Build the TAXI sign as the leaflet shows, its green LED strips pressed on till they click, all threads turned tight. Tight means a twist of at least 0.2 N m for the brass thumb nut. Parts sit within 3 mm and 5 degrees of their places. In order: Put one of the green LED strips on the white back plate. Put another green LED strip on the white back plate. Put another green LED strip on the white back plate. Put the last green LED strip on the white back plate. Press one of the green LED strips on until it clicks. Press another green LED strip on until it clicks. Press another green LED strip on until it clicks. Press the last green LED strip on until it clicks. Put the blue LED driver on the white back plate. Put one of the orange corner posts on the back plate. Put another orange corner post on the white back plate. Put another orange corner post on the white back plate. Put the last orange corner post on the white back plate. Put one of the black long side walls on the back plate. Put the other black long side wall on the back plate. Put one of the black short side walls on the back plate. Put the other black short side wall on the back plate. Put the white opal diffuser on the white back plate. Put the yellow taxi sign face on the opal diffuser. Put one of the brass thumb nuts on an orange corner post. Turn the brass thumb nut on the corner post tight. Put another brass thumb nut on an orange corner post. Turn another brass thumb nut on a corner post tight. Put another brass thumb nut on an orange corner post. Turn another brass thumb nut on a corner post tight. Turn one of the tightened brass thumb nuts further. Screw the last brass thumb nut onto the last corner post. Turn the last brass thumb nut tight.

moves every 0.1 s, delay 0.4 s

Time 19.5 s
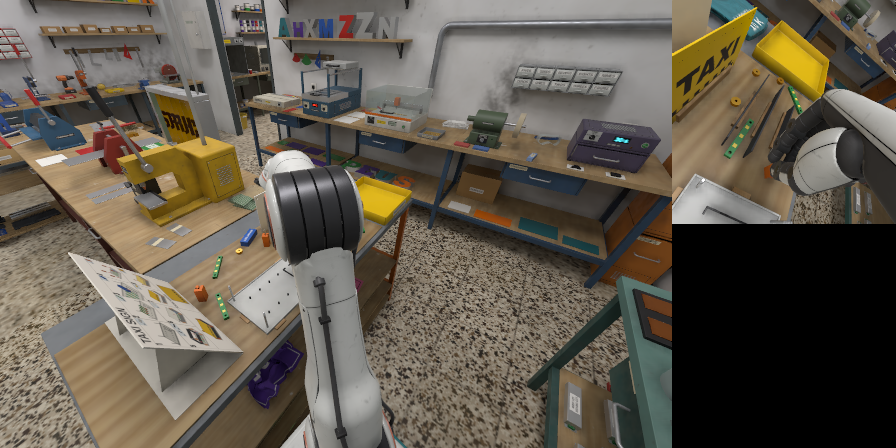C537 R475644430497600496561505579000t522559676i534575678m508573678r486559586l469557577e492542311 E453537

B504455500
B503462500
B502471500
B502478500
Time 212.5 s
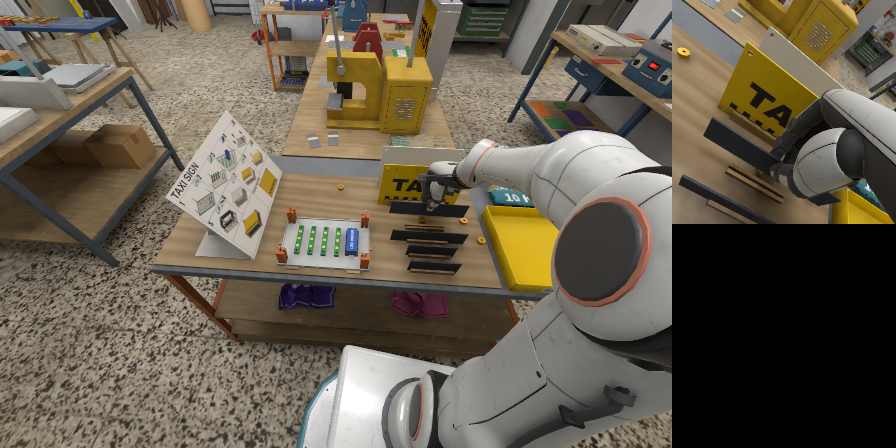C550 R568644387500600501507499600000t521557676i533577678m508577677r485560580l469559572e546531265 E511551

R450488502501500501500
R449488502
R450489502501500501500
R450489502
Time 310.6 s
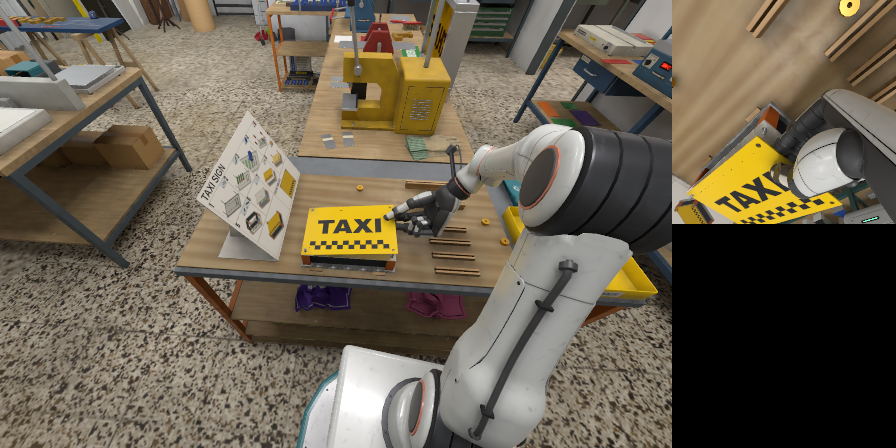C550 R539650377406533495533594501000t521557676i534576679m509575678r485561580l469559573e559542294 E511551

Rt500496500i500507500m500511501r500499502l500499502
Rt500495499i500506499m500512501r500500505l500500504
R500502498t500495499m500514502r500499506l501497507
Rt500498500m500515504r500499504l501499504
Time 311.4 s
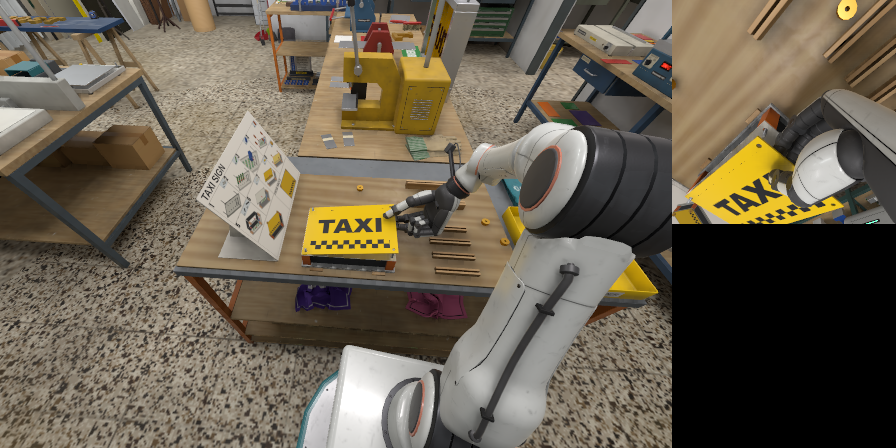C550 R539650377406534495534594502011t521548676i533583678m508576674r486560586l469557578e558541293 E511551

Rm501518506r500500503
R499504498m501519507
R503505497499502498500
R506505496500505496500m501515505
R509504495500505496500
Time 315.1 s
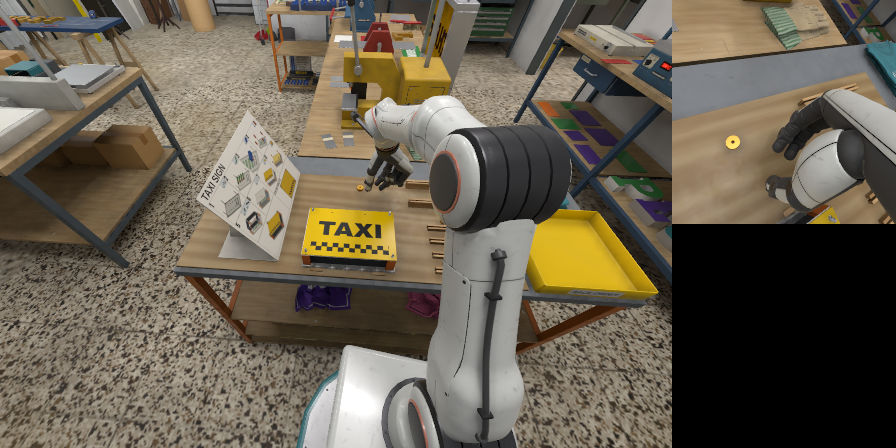C551 R530653417473596495577525558034t521539677i533594678m509595678r486557594l470555585e538544300 E511551

R488521516506494490500
R494520508505496494500
R500512502503498497500
hold
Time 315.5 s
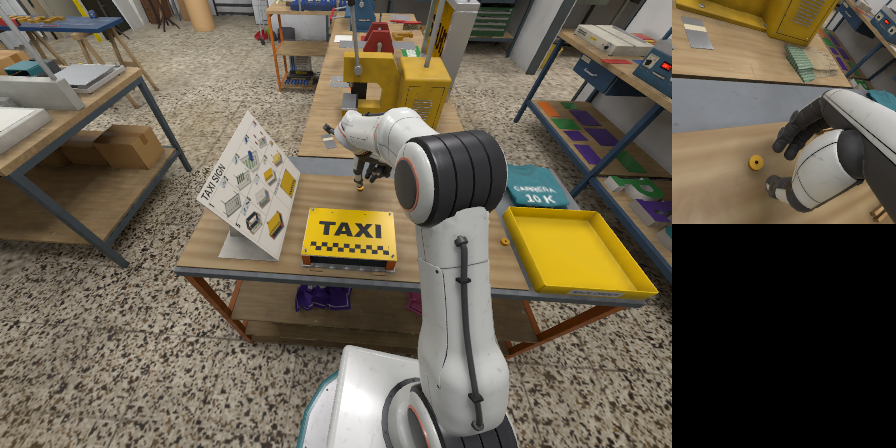C551 R523658430494600502571503571034t521539677i533594678m509595678r486557594l470555585e530550308 E511551

hold
hold
hold
hold
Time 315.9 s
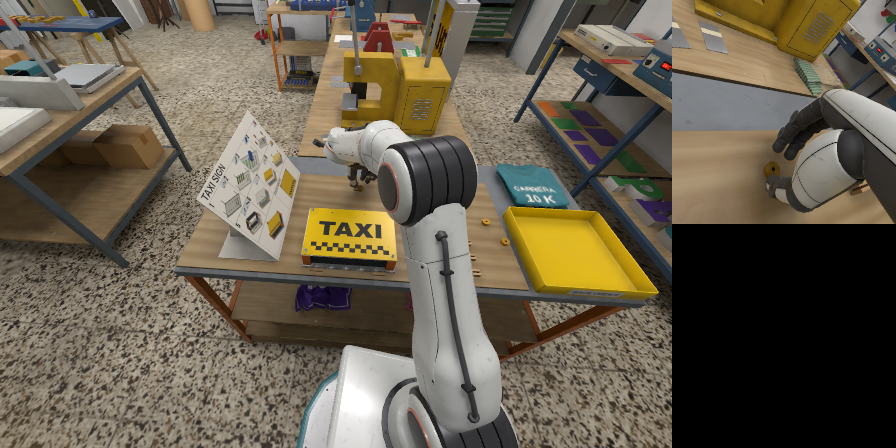C551 R521665434502600507566493575034t521539677i533594678m509595678r486557594l470555585e526555312 E511551

hold
R502499499
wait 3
R501506499
R500513499
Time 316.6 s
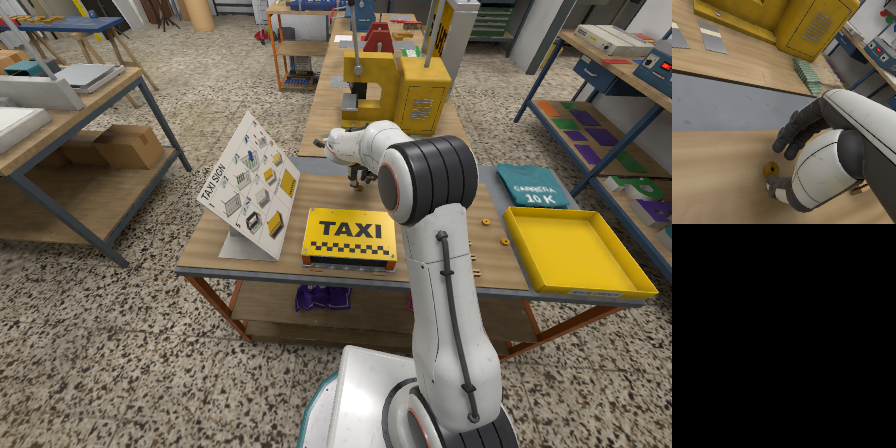C551 R521665434502600507567493574034t521539677i533594678m509595678r486557594l470555585e526555312 E511551

R500513498
R500508498
R501503499
Rt501499500
hold
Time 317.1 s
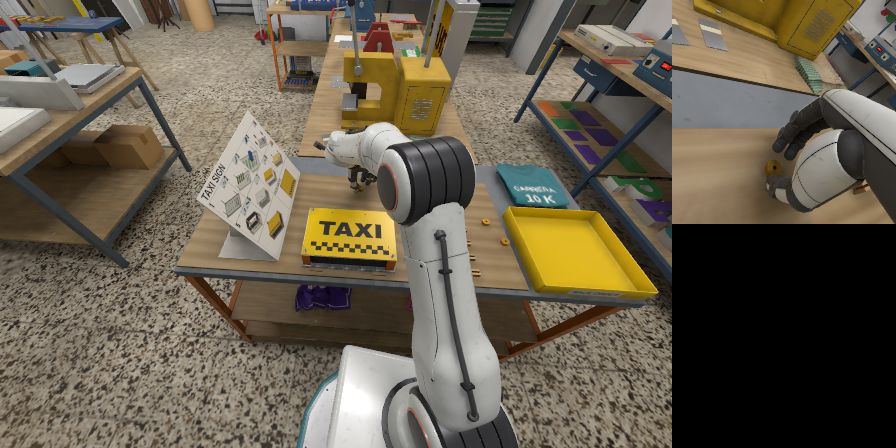C551 R521668434502600507567493574034t521539677i533594678m509595678r486557594l470555585e526556314 E511551

hold
Rt501503500i500497500m500498500
Rt501504500i500495500m500495500
Ri500495500
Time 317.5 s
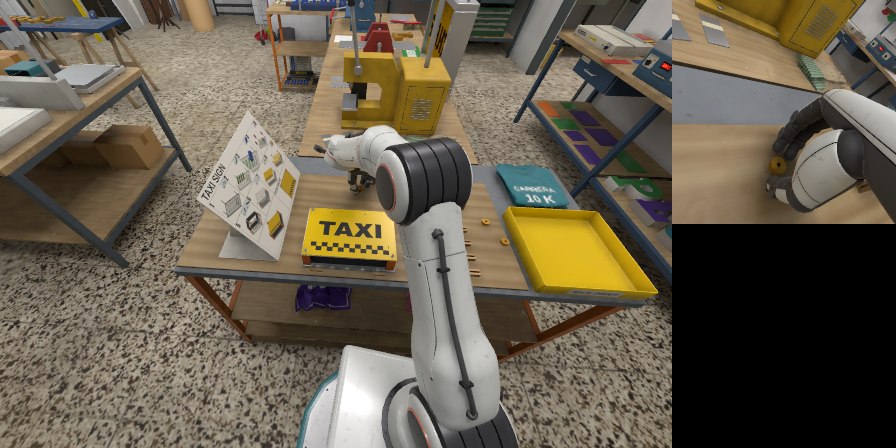C550 R521670434502600507566493574034t520539677i533594678m509595678r486557594l470555585e526557314 E511551

Rt501505500i500495500m500495500
Rt501505500i500495500m500495500
Rt501506500i500495500m500495500
Rt501507500i500494500m500495500
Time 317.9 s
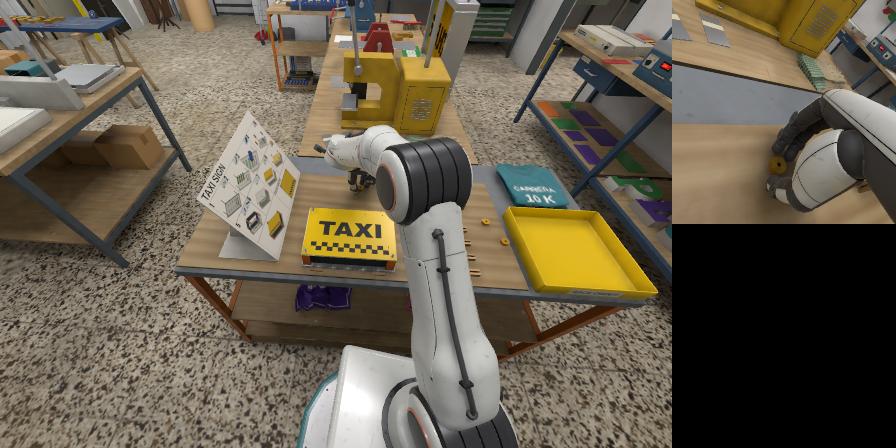C550 R521670434502600507566494574030t520540677i533591678m509591678r486557594l470555585e526557314 E511551

Rt501508499i500494500m500495500
Rt501510499i500494500m500495500
Rt501506499i500498500m500499500
Rt502512497i499497498m500498498r500500498l500501499
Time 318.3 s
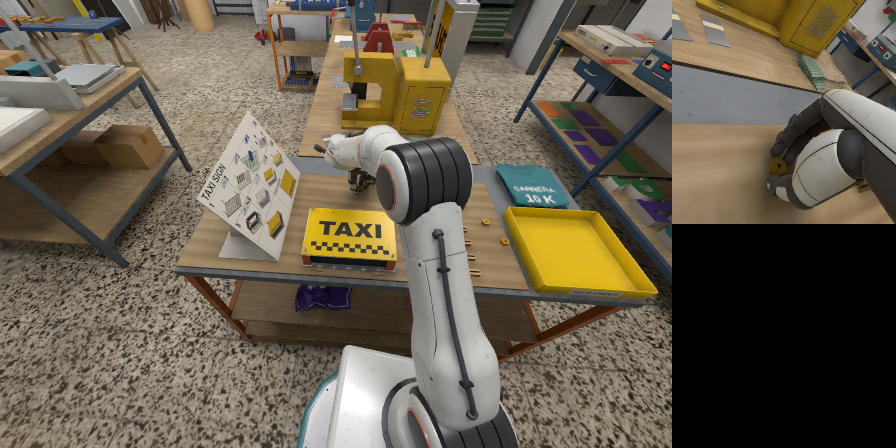C550 R521670434501600507566494575023t520541677i534585678m509585678r486557594l470555585e526557314 E511551

Rt503518495i499495497m499496497r500500496l501500496
Rt503521494i498493497m499494497r500500496l501501496
Rr500500496l501501496
Ri498492498r500500496l501501496
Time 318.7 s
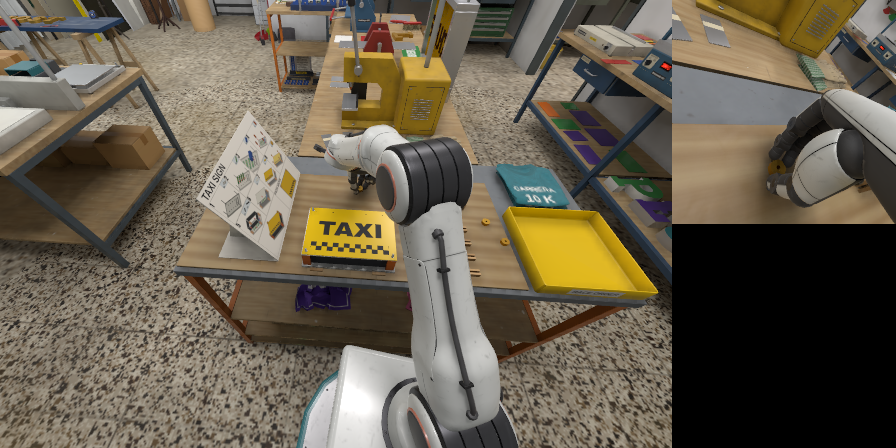C550 R521670434501600507566494575019t520541678i534581679m509582678r486557594l470555585e526557314 E511551

Rr500501496
Rt502518495i499491497r500501496l500501497
R502499499r500501496l500501497
R502488499
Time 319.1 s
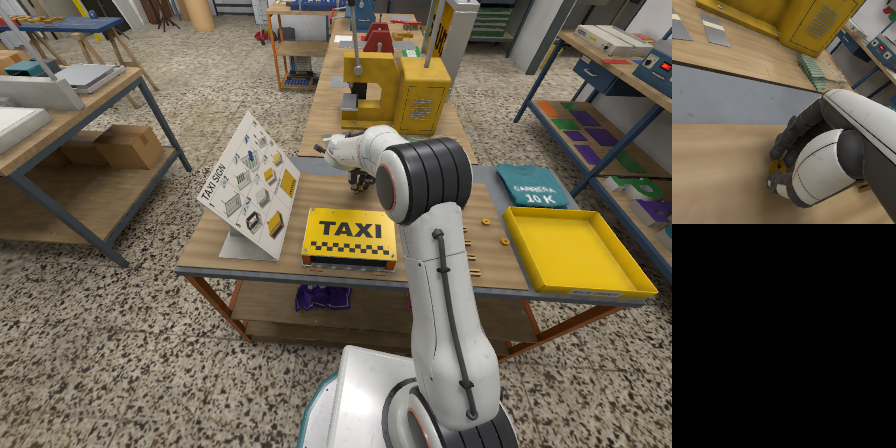C550 R521670434501600507566494575016t520544677i533581678m508582677r486557589l470556580e526557314 E511551

R501473499r499501497l500501497
R498457495500499500500
R495454488500498500500r499502498l500501498
R488462475500496500500
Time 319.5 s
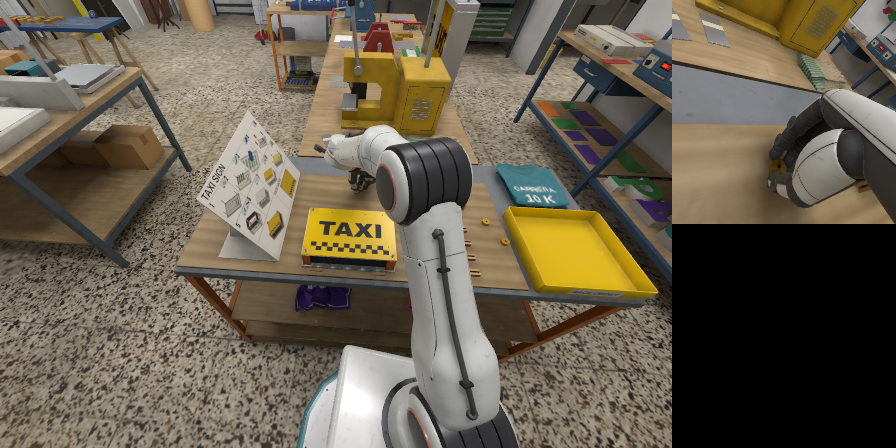C551 R521670434502600507567494574016t520544677i534581678m508582677r486558583l470558575e526557314 E511551

R481475463499494500500
R477485457500493500500r500502498
R476492453500492500500
R476496453499492500500
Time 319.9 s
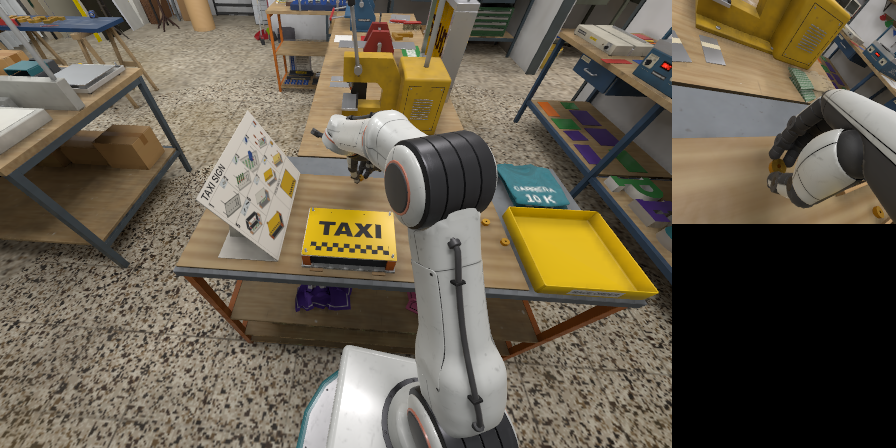C551 R519653430502600508565493576016t520544677i534581678m508582677r486559581l469559573e527550307 E511551

R476495453498492500500
R475495453498492501500
R475495452499492501500
R476495453499492500500
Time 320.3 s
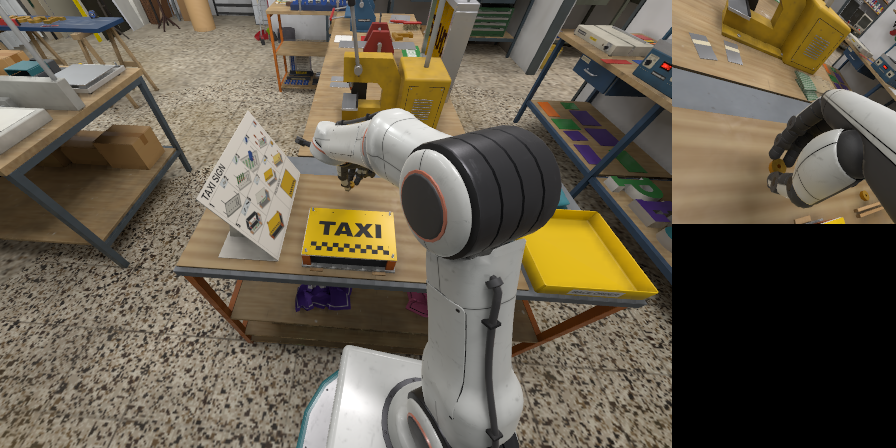C550 R509647412501600509556492582016t520544677i534581678m508582677r486561579l469559572e528540292 E511551

R475495453498492500500
R476495454498493501500
R476496454498493501500
R475496452498492501500
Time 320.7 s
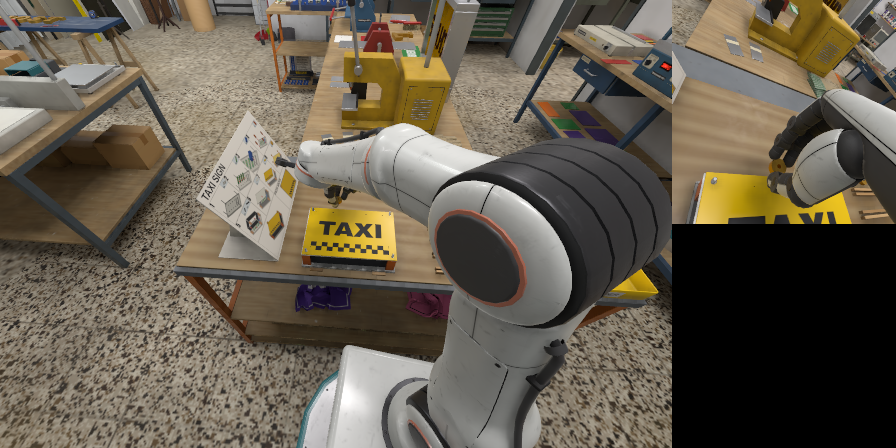C550 R498645392501600509546492589016t520544677i534581678m508582677r486561579l469559572e530534277 E511551

R476497455499492501500
R479500459499493501500
R482504465498494500500
R487511476498495500500
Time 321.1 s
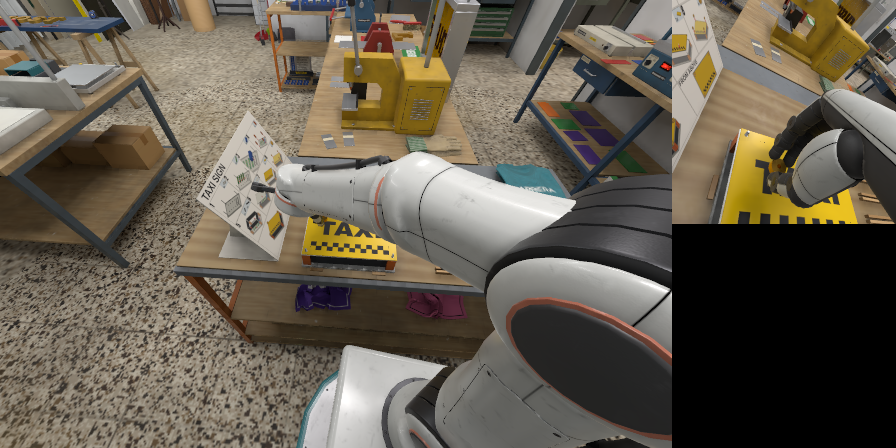C550 R487643372500600508535492593016t520544677i534581678m508582677r486561579l469559572e535531263 E511551

R493515487498497501500
R498511494
hold
R501499499
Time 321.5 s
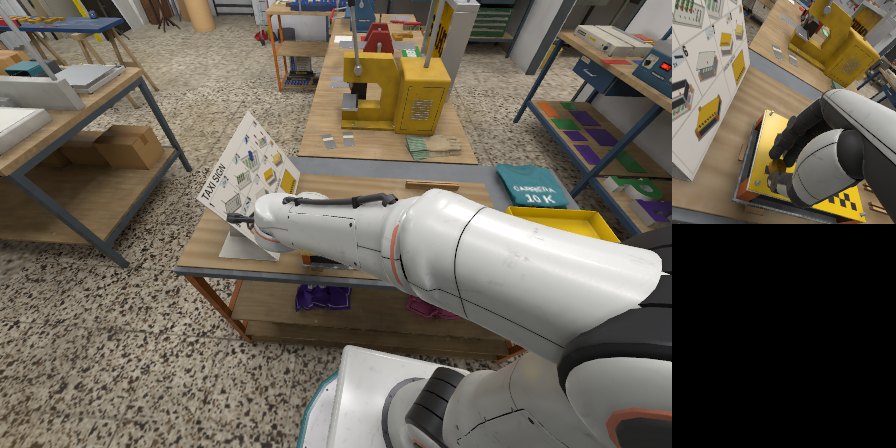C550 R478643355499600509526492596016t520544677i534581678m508582677r486561579l469559572e540530255 E511551

hold
hold
hold
R501499501
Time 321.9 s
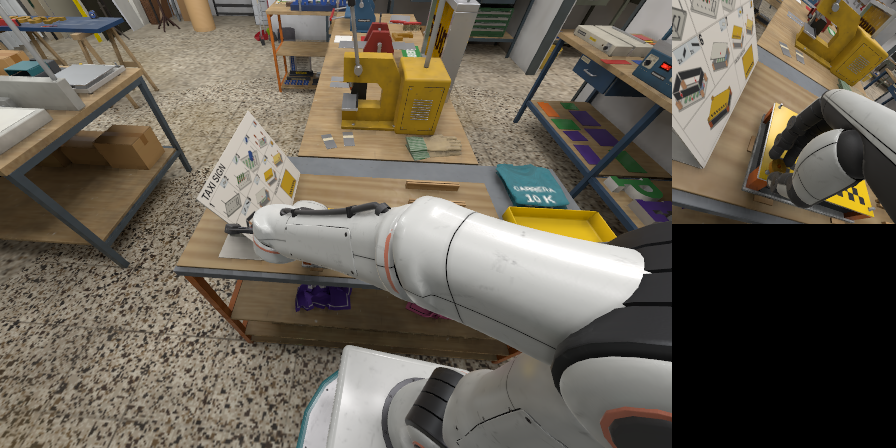C550 R477647353498600507524494597016t520544677i534581678m508582677r486561579l469559572e540530256 E511551

hold
hold
hold
R500504500
R500509500501500500500
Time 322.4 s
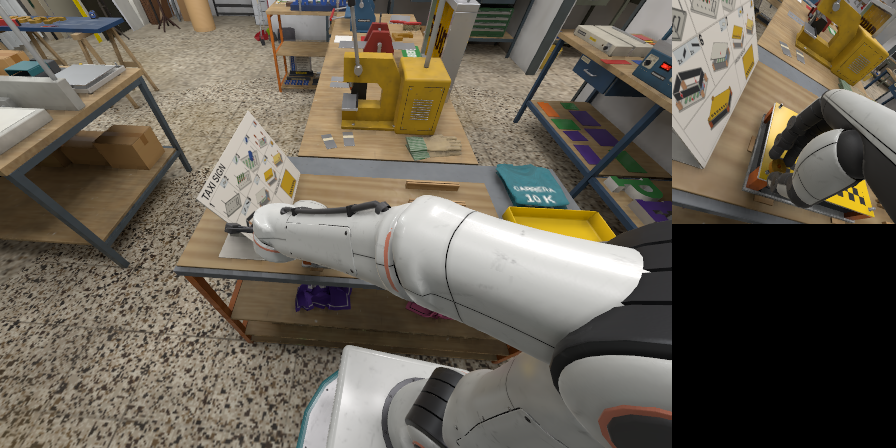C550 R477647353498600507524494597016t520544677i534581678m508582677r486561579l469559572e540530256 E511551

R500512500
R501510500
R501506500t501517495i497490496
hold
R501500499
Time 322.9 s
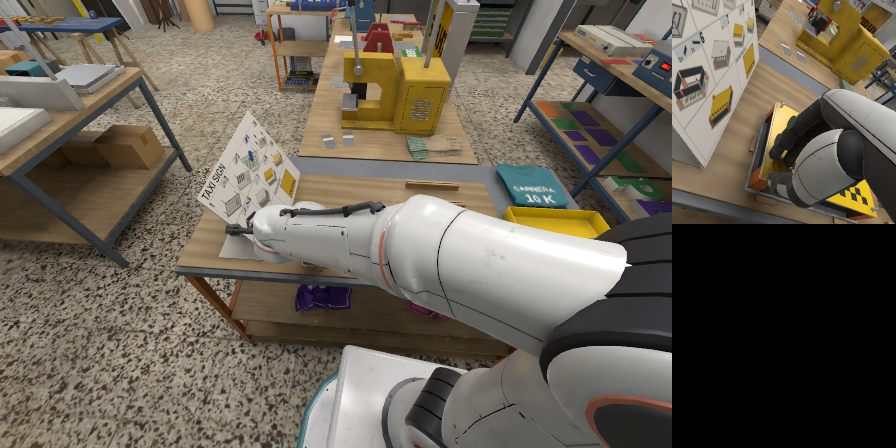C550 R477649353498600507524493597016t520544677i534581678m508582677r486561579l469559572e538530257 E511551

hold
Rt502513497i499493498m500495498
Rt501504499i500497499m500498499
Rt500499500i500501500m500501500
Rt500499500m500501500
R501499500t500498500i499502500m500502500
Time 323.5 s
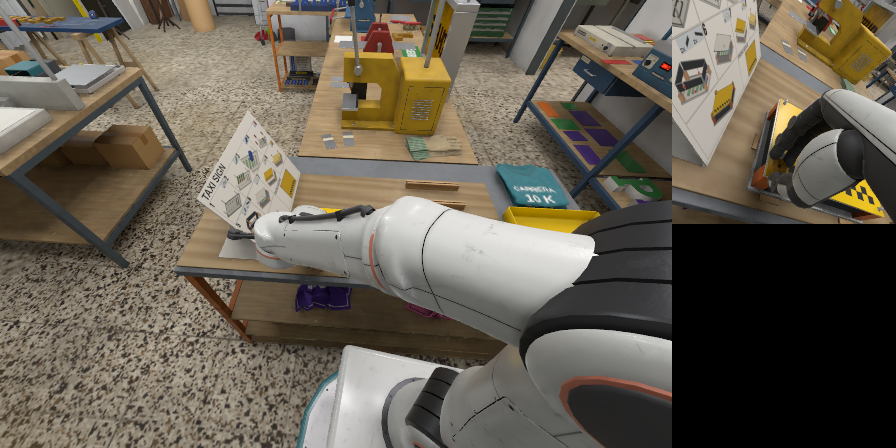C550 R477652353498600508524493597017t520544677i534582678m509583678r486561579l469559572e537530258 E511551

Rt500498500i500502500m500502500
Rt500495500i500507500m500506500r500499502l500499502
Rt501494500i500510500m500509500
Rt501498500r500497508l501498507
Rr500498506l501498505
Rt501502500
Rr500498505l501498504
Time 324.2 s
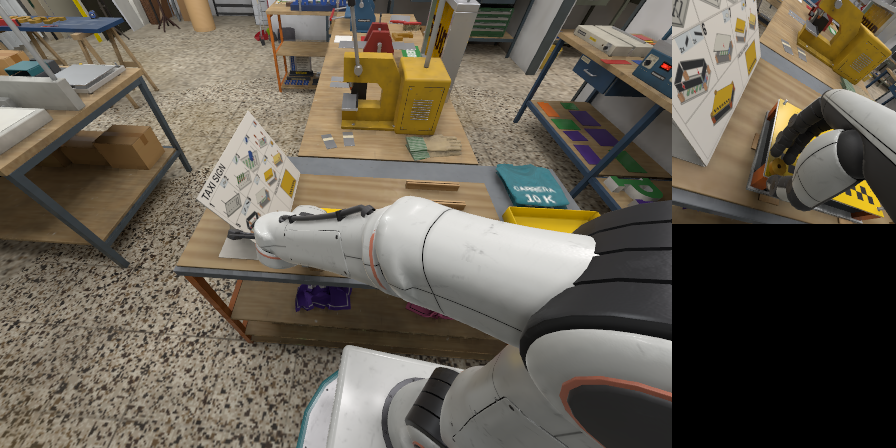C550 R477652353498600508524493597028t520539677i533588678m509588678r486560581l469558573e537530258 E511551

hold
Rr500499504l501499503
Rr500500503l500500502
Rr500501502l500501502
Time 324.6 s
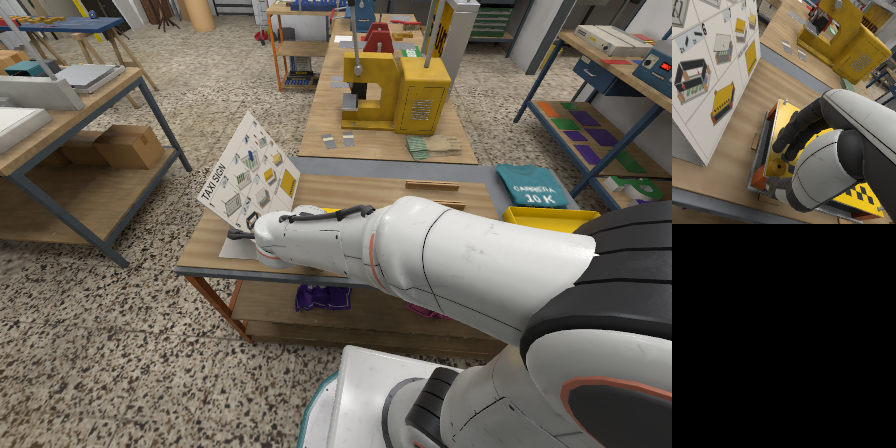C550 R477652353498600508524493597034t521539677i533594678m509594678r486558587l469556579e537530258 E511551

hold
R502499504r500501501
R502498509
R499498511
R495499512t501503499
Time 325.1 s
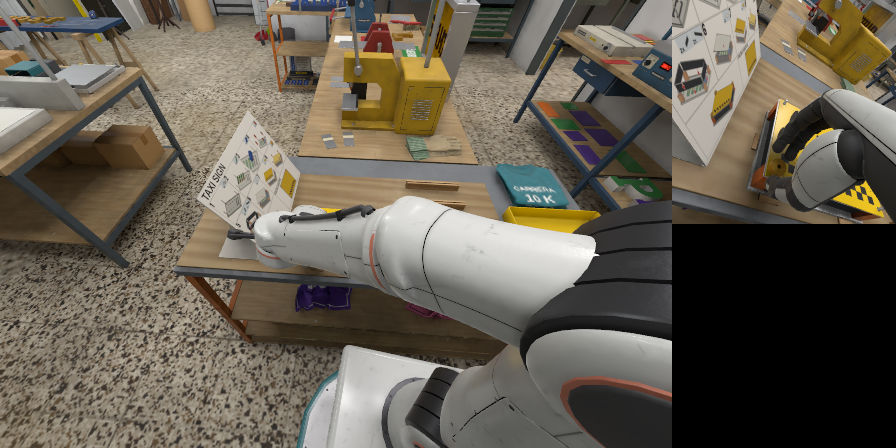C550 R477652353498600508524493597034t521539677i533594678m509594678r486557593l470555584e537530258 E511551

R494499514t502507498
R498500515t502511498
R504499514t500513498
R510499511t498514498
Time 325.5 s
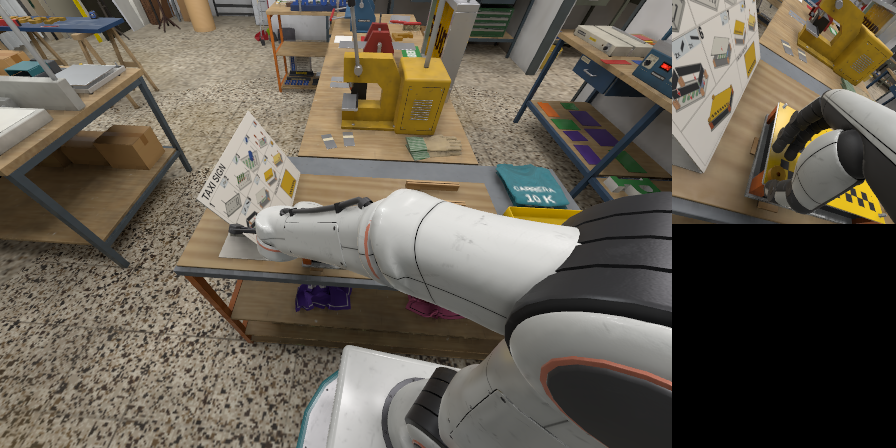C550 R476652357498600507524493597041t520532678i533594678m509594678r486557594l470555584e536530260 E511551

R513499507t495510498
R515500502t492508498
R515500497t491502499
R512499492t495498500
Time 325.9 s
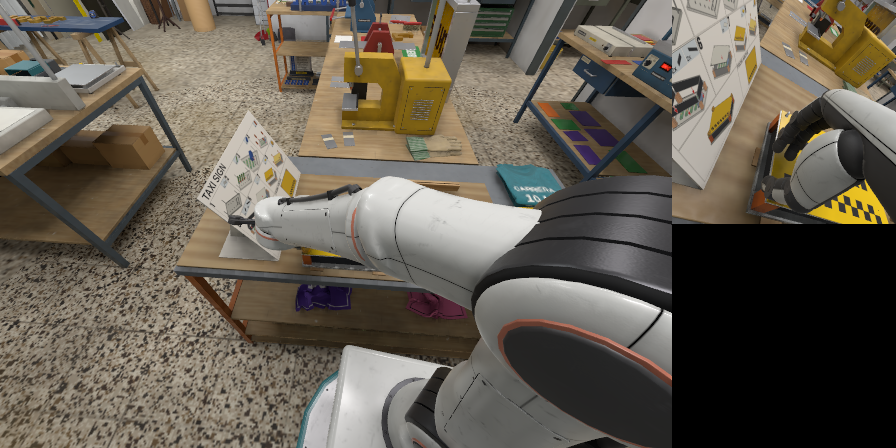C550 R475652362498600507525494597035t526538677i533594678m509594678r486557594l470555584e533531263 E511551

R508499489t497495501
R504500488t498493501
R498500488t500492502
R493500488t502490502
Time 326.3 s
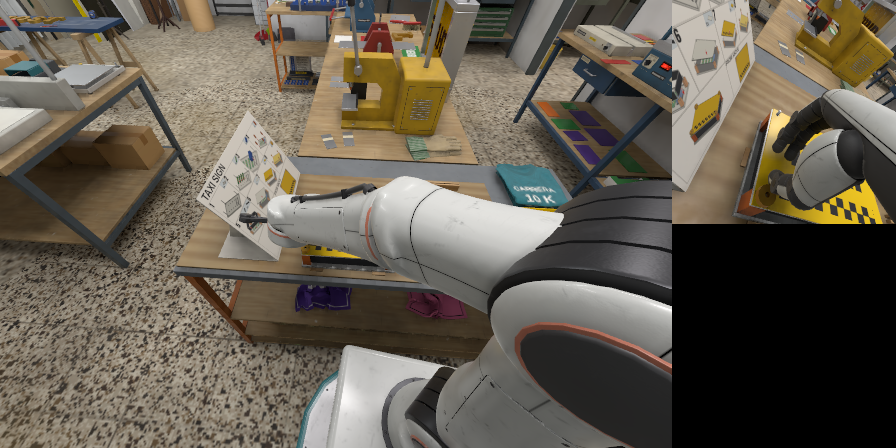C550 R480652363498600507525493597025t520547675i533594678m509594678r486557594l470555584e535531262 E511551

R489500491t504489503
R486500496t507489503
R485500502t511493502
R488500507t512500501
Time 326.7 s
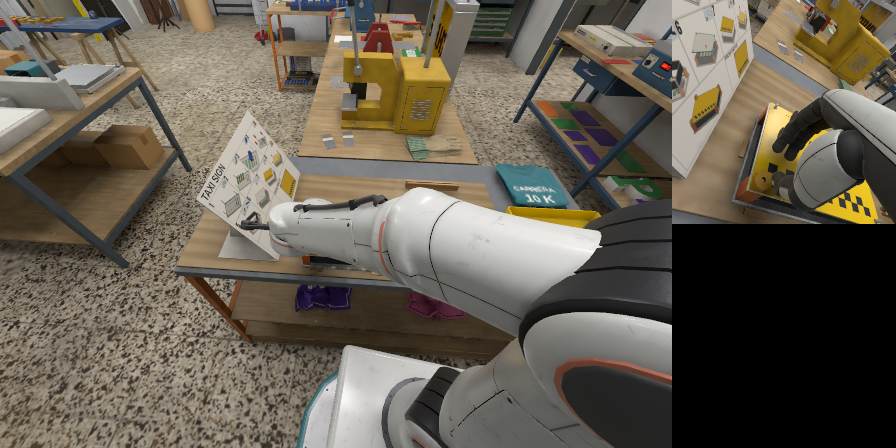C550 R481652358498600508524493597026t515546674i533594678m509594678r486557594l470555584e537530259 E511551

R492499512t510505500
R497499513t506509499
R503499513t501510498
R509499511t498508498
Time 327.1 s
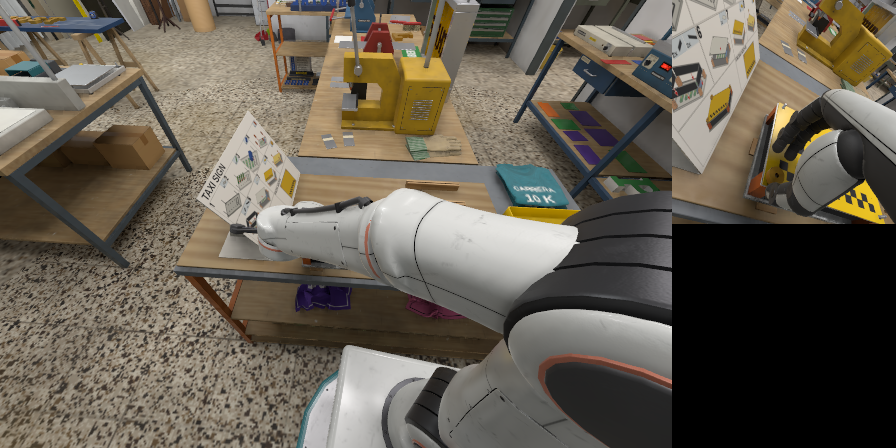C550 R476652357499600507524493597043t519529678i533594678m509594678r486557594l470555584e536530260 E511551

R512499507t495507499
R514499502t493505499
R515499497t490503499
R514499492t488499500
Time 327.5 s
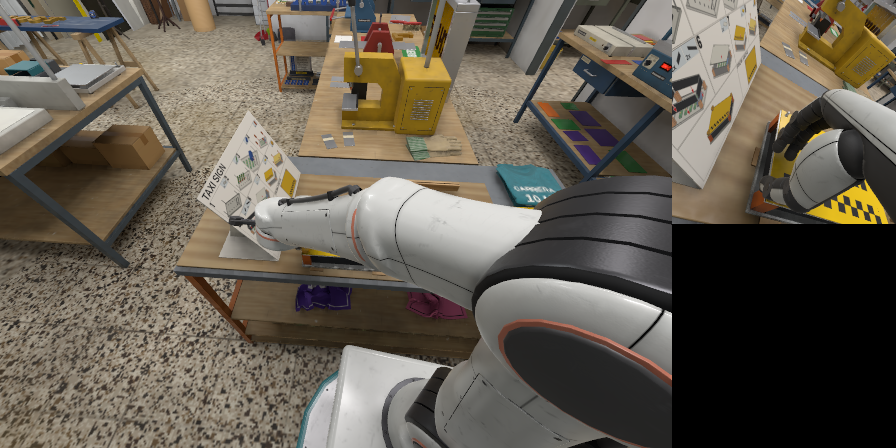C550 R475652362498600507524493597037t529536677i533594678m509594678r486557594l470555584e533531263 E511551

R509500488t491495501
R504501486t493492502
R499500486t496489502
R494500488t499488503
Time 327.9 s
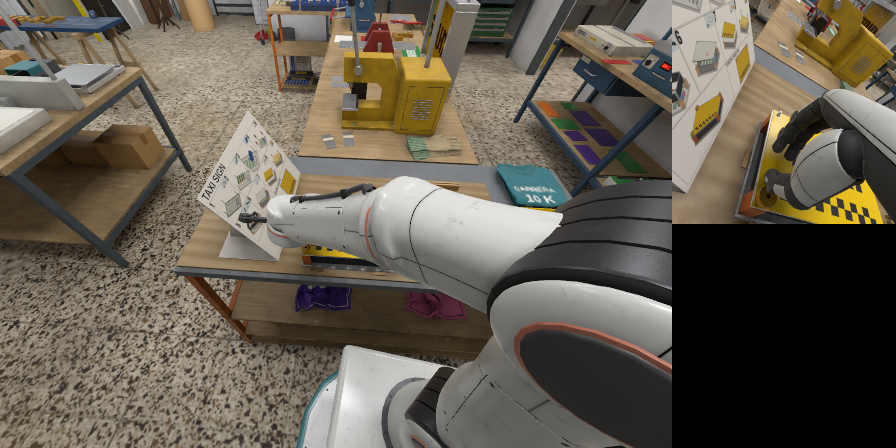C550 R480652363498600508525493597026t525546675i533594678m509594678r486557594l470555584e535531262 E511551

R489500492t502488502
R486500496t506490502
R486500502t509495501
R489499507t510501501
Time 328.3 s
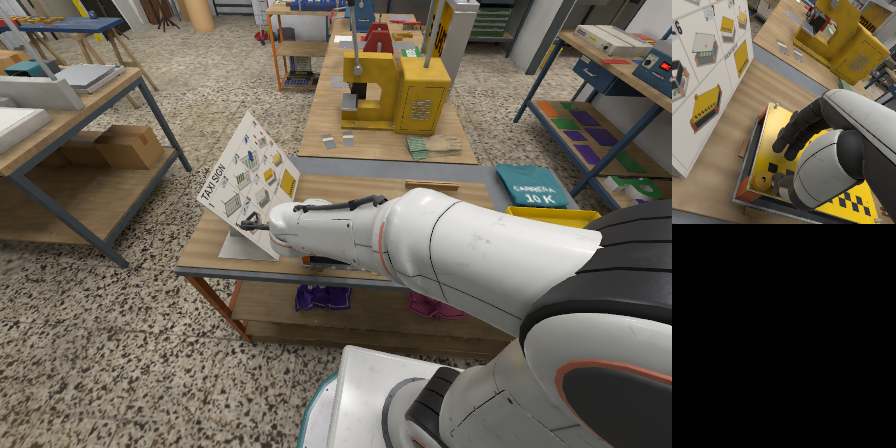C550 R481652358498600508525493597028t515544675i533594678m509594678r486557594l470555584e537530259 E511551

R493499511t509506500
R497499513t506510499
R503499513t503512498
R508499511t500513498
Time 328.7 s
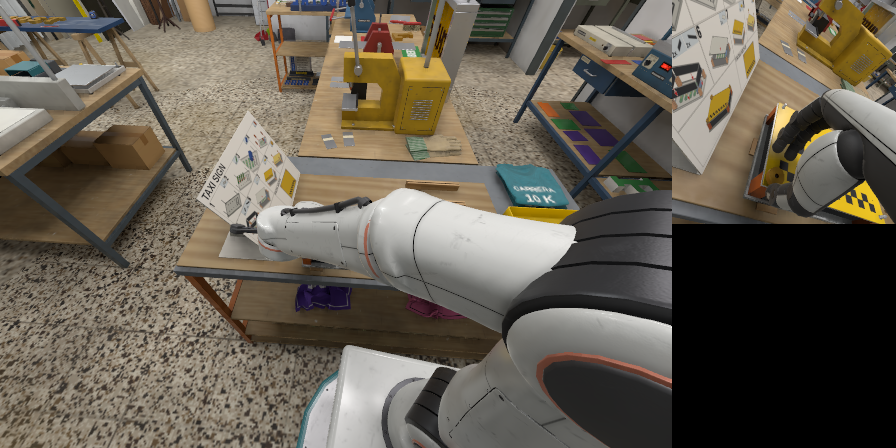C550 R476652357499600508524493597044t517529678i533594678m509594678r486557594l470555584e536530260 E511551

R512499508t496512498
R515499503t493507499
R515500497t490505499
R513499492t491499500
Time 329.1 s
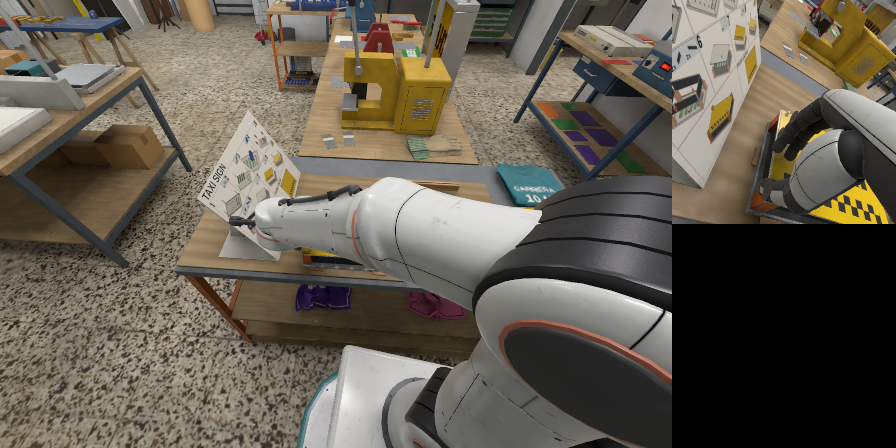C550 R476652362498600507525493597038t528535677i533594678m509594678r486557594l470555584e533531263 E511551

R508500489t494496501
R504500487t496492501
R499500486t497489502
R494500488t500488502
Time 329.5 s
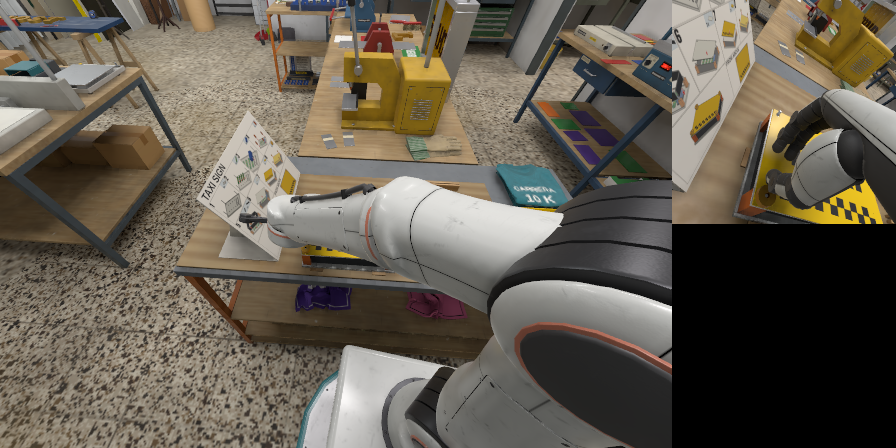C550 R480652363498600507525493597025t523547675i533594678m509594678r486557594l470555584e535531262 E511551

R489500492t503488503
R487500495t506489503
R490500498t509493502
Rt510499501
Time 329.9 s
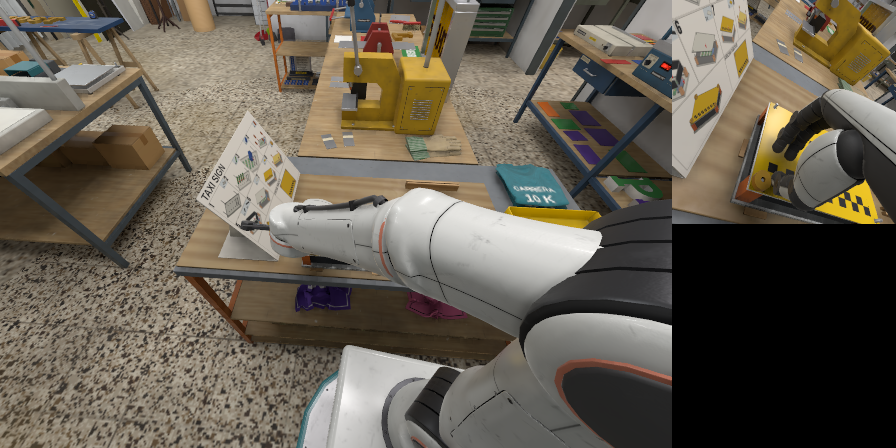C550 R481652358498600508524493597027t515546675i533594678m509594678r486557594l470555584e537530259 E511551

Rt508503500
R500499501t505506499
R500499501t503507499
R496499504t502509498
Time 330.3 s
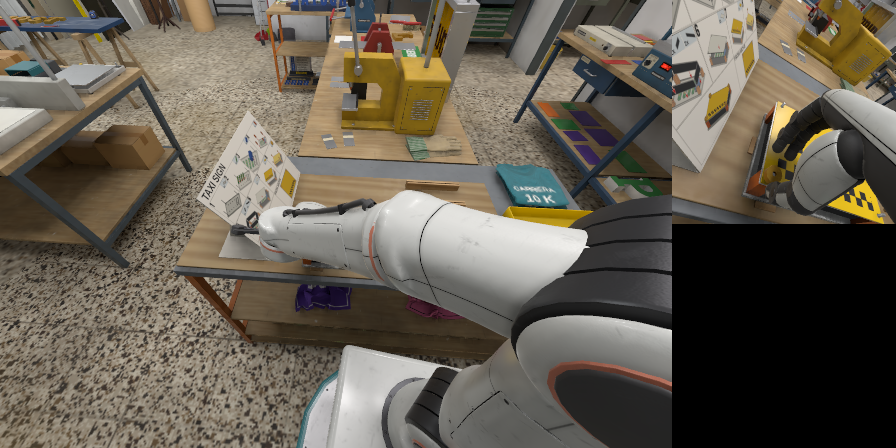C550 R478652356499600508524493597042t519531678i533594678m509594678r486557594l470555584e536530259 E511551

R493499508t501510498
R494499512t501512498
R498499513t500513498
R504499513t498514498
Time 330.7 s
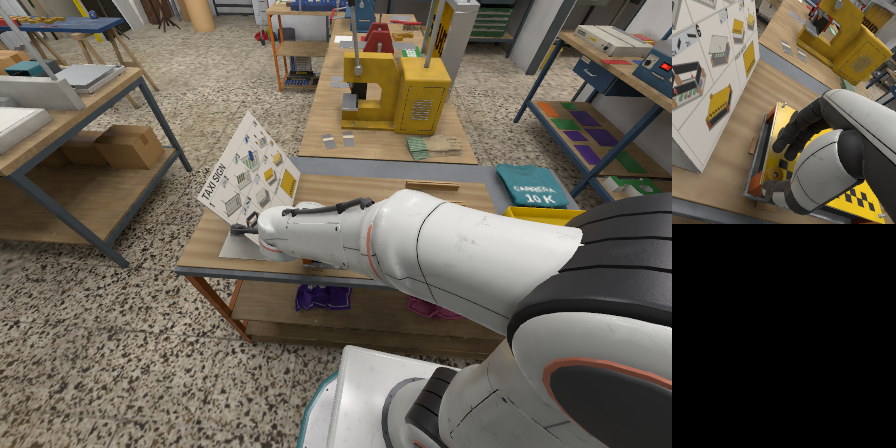C550 R477652357498600507524493597042t523531678i533594678m509594678r486557594l470555584e536530260 E511551

R510500511t496511498
R513500507t494506498
R514499502t492503499
R514499497t493499500
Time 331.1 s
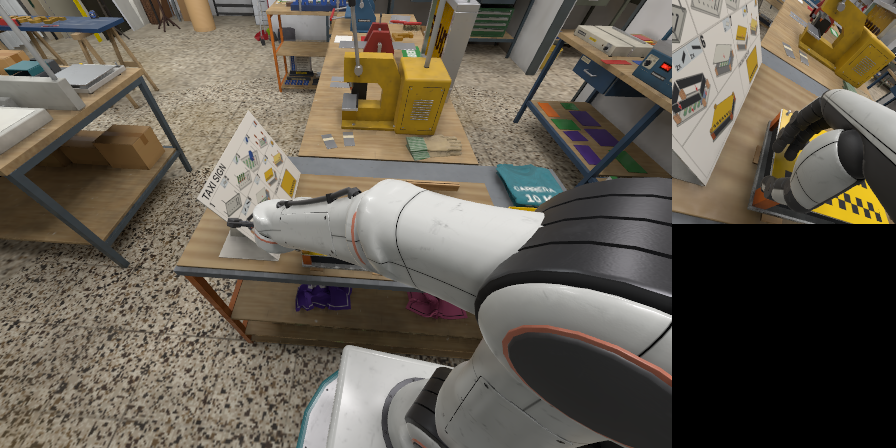C550 R475652361498600507524493597035t527538677i533594678m509594678r486557594l470555584e533531263 E511551

R512499493t498495501
R508499490t501493502
R503500487t501491502
R498500486t501489502
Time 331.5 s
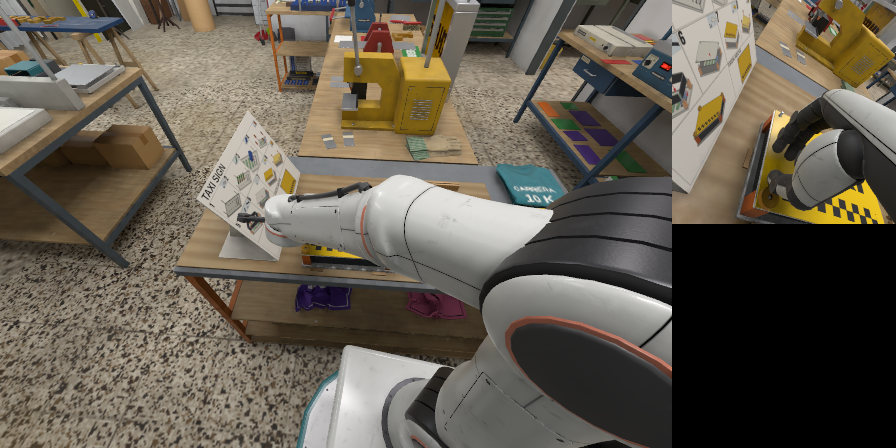C550 R479652363498600507524493597026t521546675i533594678m509594678r486557594l470555584e534531263 E511551

R493500488t502487502
R488501491t504485503
R486501495t507486503
R489501498t510492502
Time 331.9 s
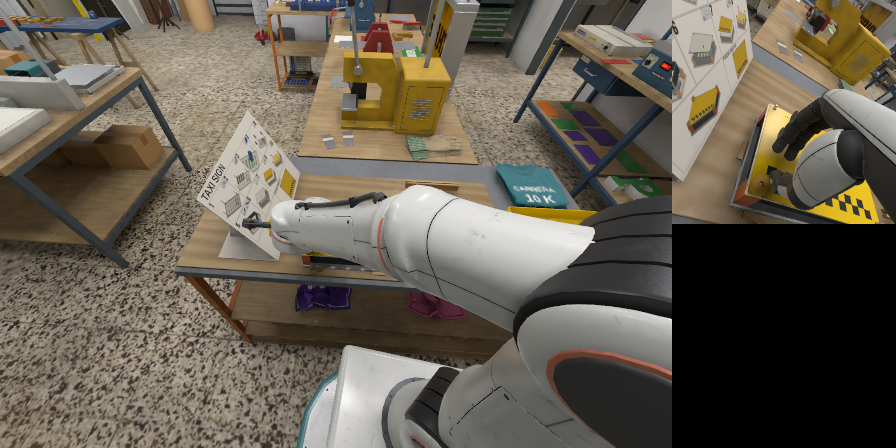C550 R482652360498600508525493597025t519547675i533594678m509594678r486557594l470555584e537530259 E511551

R496501500t510500501
Rt505504500
Rt503505500
Rt501507499
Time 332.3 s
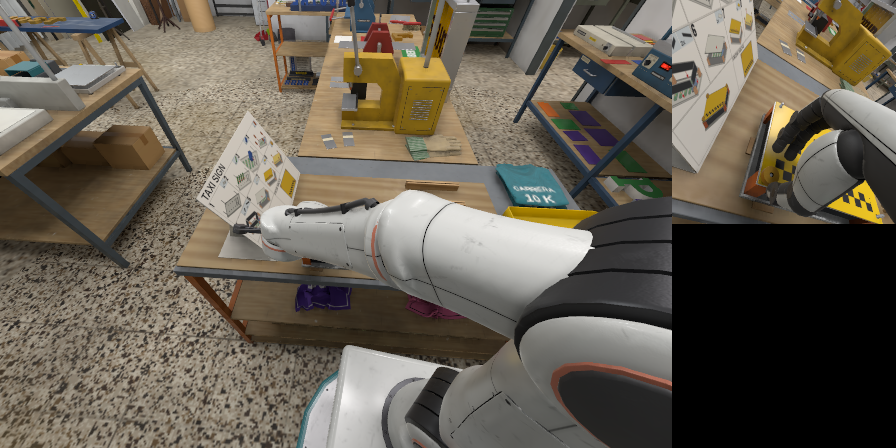C550 R478652357498600508524493597043t519530678i533594678m509594678r486557594l470555584e537530259 E511551

Rt500508499
R499499502t499509498
R494499506t499511498
R493499510t499512498
R496499513t499514498
R502499514t498515497
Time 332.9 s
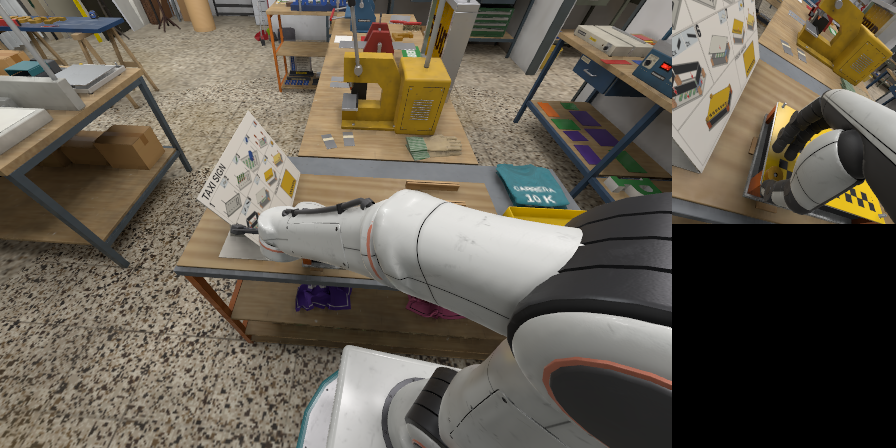C550 R477652356498600507524493597042t525531678i533594678m509594678r486557594l470555584e536530260 E511551

R507499512t496514497
R512500508t494509498
R514500505t493504499
R515499500t493500500
